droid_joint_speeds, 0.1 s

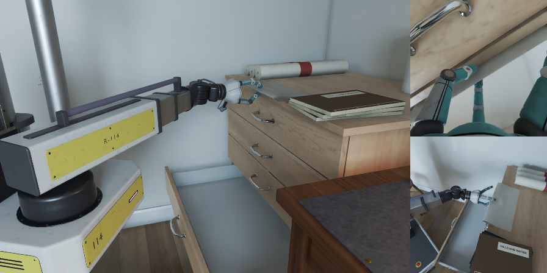R joints -74 74 74 -81 -36 55, 404 717 844, 78 62 -9, -24 42 88, 82, tips 0 -13 148, 98 57 126, -19 11 149. Torso joints 386. Camera 462 -471 1100, -20 91 -35, 98 21 -2

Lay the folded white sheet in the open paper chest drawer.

[0.00, 0.000, 0.000, 0.00, 0.00, 0.00, 0.46, 0.000, 0.012, 0.005, 0.000, 0.000, 0.000, 0.012, -0.006, 0.006, 0.000]
